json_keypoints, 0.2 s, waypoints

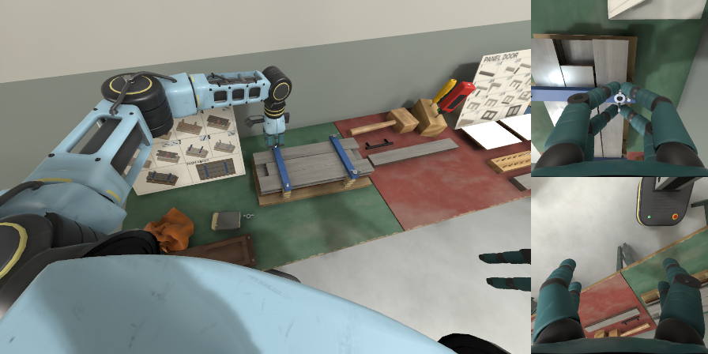R 245 -403 291, 0 0 -100, 0 100 0, 112, tips 19 -66 131, 19 66 131, -19 66 131, -19 -66 131. L 553 115 134, 0 0 -100, 88 48 0, 0, tips 18 8 130, 19 -6 131, -19 -8 130, -19 7 131. Base. Head 16 58. Camera 119 17 617, 51 15 -85, 27 -96 0
{"right": {"points": [244.9, -403.1, 410.6, 244.9, -468.6, 290.4, 244.9, -336.9, 290.8], "thumb": [18.6, -65.9, 131.1], "index": [18.6, 65.7, 131.2], "middle": [-18.6, 65.7, 131.2], "ring": [-18.6, -65.7, 131.2]}, "left": {"points": [553.2, 115.2, 254.3, 562.1, 119.5, 134.3, 544.5, 110.0, 134.3], "thumb": [18.2, 8.3, 130.3], "index": [18.6, -6.1, 130.8], "middle": [-18.6, -7.7, 130.5], "ring": [-18.6, 6.7, 130.6]}, "base": [0.0, 0.0, 0.000], "head": [0.278, 1.013]}

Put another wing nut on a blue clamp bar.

{"right": {"points": [244.8, -403.3, 410.6, 244.7, -468.7, 290.3, 244.8, -337.0, 290.8]}, "left": {"points": [561.9, 112.8, 253.3, 570.8, 117.2, 133.3, 553.2, 107.7, 133.3], "thumb": [18.3, -1.3, 126.3], "index": [18.6, 8.2, 123.3], "middle": [-18.6, 5.7, 123.5], "ring": [-18.6, -7.7, 123.6]}, "base": [0.0, -0.1, 0.000]}
